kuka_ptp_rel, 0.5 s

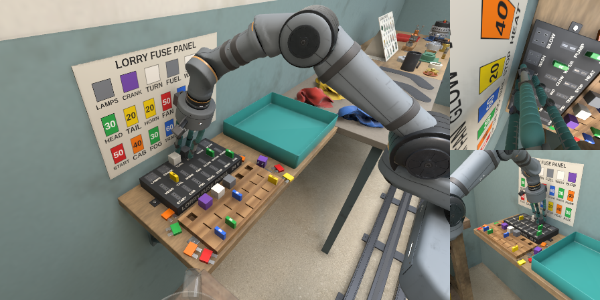R joints -1 -13 51 73 -18 46 35, 755 114 58, 31 1 -95, -46 -87 -16, 33. Torso joints 726. Base. Camera 265 519 542, 50 -62 -61, -76 -65 3

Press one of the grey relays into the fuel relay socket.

PTP_REL {A1 -0.25, A2 0.27, A3 1.09, A4 -1.01, A5 -0.22, A6 0.30, A7 -0.01}
GRIP(47.6)
